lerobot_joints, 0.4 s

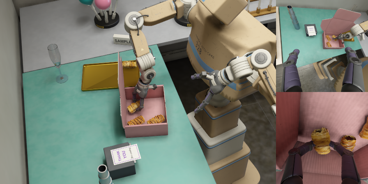R joints 90 11 -122 99 -59 -25 91, 415 -153 35, 33 -3 -94, 7 100 -1, 30, tips 0 -23 146, 0 23 146. L joints 125 67 -56 139 -84 35 -110, 308 241 451, 48 -47 -74, -42 -87 27, 126, tips 0 75 146, 0 -74 147. Torso joints 604. Base. Camera 902 1130 1628, -25 -63 -73, -90 44 -7
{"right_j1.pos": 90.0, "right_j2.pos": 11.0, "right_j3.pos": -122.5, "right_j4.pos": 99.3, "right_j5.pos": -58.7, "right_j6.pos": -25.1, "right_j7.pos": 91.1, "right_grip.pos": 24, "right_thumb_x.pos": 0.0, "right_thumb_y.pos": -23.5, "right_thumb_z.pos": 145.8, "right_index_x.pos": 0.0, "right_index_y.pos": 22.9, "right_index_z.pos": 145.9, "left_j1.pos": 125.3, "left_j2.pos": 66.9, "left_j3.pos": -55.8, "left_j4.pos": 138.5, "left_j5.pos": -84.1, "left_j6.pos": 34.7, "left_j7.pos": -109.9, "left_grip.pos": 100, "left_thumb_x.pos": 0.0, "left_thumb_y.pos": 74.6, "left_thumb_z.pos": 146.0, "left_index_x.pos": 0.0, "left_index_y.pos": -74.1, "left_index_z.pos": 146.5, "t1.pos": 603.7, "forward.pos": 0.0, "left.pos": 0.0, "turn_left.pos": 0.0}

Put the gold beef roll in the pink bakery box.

{"right_j1.pos": 88.0, "right_j2.pos": 11.2, "right_j3.pos": -123.2, "right_j4.pos": 97.9, "right_j5.pos": -56.6, "right_j6.pos": -26.8, "right_j7.pos": 89.5, "right_grip.pos": 37, "right_thumb_x.pos": 0.0, "right_thumb_y.pos": -33.8, "right_thumb_z.pos": 145.9, "right_index_x.pos": 0.0, "right_index_y.pos": 33.0, "right_index_z.pos": 146.9, "left_j1.pos": 125.3, "left_j2.pos": 66.9, "left_j3.pos": -55.8, "left_j4.pos": 138.5, "left_j5.pos": -84.1, "left_j6.pos": 34.7, "left_j7.pos": -109.9, "left_grip.pos": 100, "left_thumb_x.pos": 0.0, "left_thumb_y.pos": 74.6, "left_thumb_z.pos": 146.0, "left_index_x.pos": 0.0, "left_index_y.pos": -74.1, "left_index_z.pos": 146.5, "t1.pos": 603.9, "forward.pos": 0.2, "left.pos": -0.2, "turn_left.pos": 0.0}
